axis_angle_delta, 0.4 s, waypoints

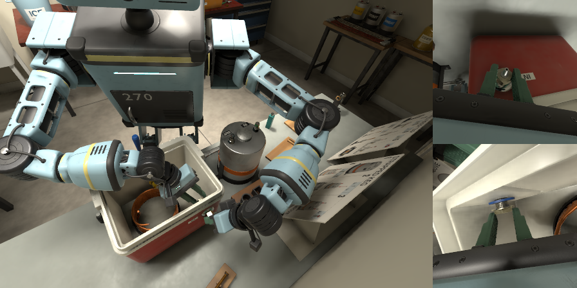R 389 145 903, 9 59 -81, 40 -76 -51, 28. L 457 188 899, -30 -50 -81, 46 -82 34, 25. Base. Camera 703 146 1542, -64 9 -76, 7 100 6

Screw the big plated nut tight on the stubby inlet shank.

right position: -0.1 0.2 0.0; rotation: 0.86 0.51 -0.04 10.2; gripper: 4.5
left position: -0.1 0.0 0.1; rotation: -0.87 -0.48 0.05 23.0; gripper: 0.0
base: -0.1 0.0 0.0
